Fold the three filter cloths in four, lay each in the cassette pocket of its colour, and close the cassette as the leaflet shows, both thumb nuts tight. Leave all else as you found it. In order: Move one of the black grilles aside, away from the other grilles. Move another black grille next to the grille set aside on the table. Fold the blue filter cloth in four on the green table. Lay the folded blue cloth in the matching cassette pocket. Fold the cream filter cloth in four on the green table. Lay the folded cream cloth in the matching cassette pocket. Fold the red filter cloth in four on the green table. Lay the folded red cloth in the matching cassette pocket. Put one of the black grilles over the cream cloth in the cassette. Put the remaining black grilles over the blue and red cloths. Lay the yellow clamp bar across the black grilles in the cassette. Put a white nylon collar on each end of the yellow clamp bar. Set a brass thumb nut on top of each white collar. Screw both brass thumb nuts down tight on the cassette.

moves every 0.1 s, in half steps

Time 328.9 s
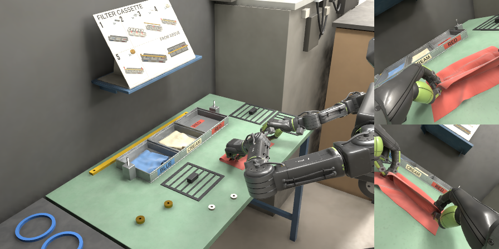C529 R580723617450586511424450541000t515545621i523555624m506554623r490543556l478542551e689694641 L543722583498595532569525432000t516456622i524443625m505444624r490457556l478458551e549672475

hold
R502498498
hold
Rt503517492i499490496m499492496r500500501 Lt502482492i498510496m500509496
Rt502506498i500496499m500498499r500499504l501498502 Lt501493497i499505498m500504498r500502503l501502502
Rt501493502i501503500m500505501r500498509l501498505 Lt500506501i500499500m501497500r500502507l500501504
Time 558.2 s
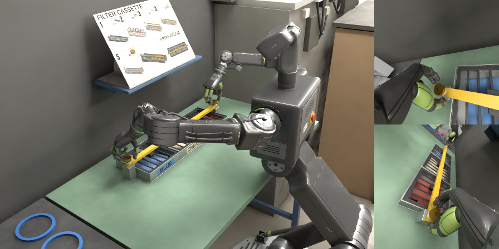C529 R527704686500600499429499430046t515516624i524577626m506577626r490540566l478539559e615659689 L433702563500600500600500500046t515484625i523423626m506423626r490460566l479461559e479635491

Rt500512501i500487500m500488500 Lt500488500i500512500m500512500
R500498500
Rt500512500i500493499m500492499 Lt500498500i500503500m500502500
Ri500497499m500496499 Lt501491498i500504499m500503498r500500499l500500499
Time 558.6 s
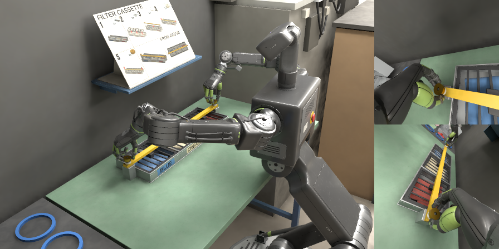C529 R527704686500600499428499430026t515526625i524566626m506567626r490540566l478539559e614659689 L433702563500600500600500499028t515475625i523432626m506432626r490460566l479461559e479635491

Rt501509497i499493498m500495498r500500499 Lt502481494i499508497m500508496r500500497l500500498
Rt502518494i498488497m500490496r500500497l501500497 Lt503470490i499515496m500515495l501500497
Rt502524491i498486496m499487495 Lr500500497
Rt502523492r500500497 Lr500500497l501499497
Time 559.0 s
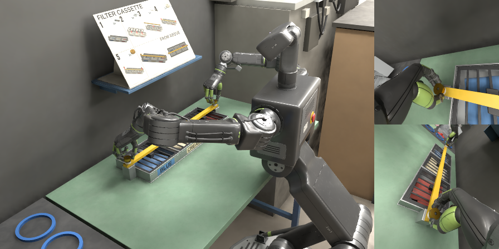C529 R527704686500600499428499430023t515527624i524564625m506566625r490540563l479539557e614659689 L433702563500600500600500499023t516472624i524435625m506434624r490460563l479461557e479635491

R502496498500508500500r500500497l501501498 L500498498500508500500r500500497
R502496498502522500500l501501498 L500498498500522500500r500500497l500500498
R500496498502530500500t502521493i498489497r500500497l500500498 L500498498500532500500t502475491i498510497m499510496r500500497l500500498
R500496498500534500500t502519494i498490497m500489496r500500497l500500498 L500498498500536500500t502477492i498509497l500500498
